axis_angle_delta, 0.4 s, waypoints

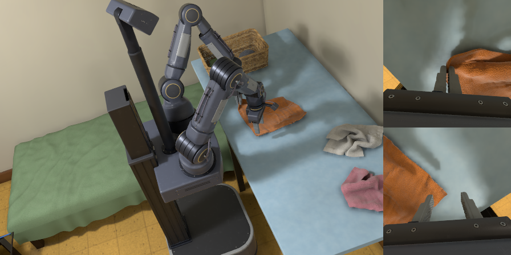R 378 -47 886, 1 2 -100, -62 -79 -2, 52. L 367 207 838, -1 0 -100, 82 -57 -1, 3. Base. Camera 19 -1312 2201, 4 73 -68, 94 -25 -22

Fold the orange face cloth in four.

right position: 0.0 3.5 -5.0; rotation: 0.17 -0.19 -0.97 4.2
left position: 0.0 0.0 0.0; rotation: 0.11 0.17 -0.98 0.1; gripper: 0.4
base: 0.0 0.0 0.0
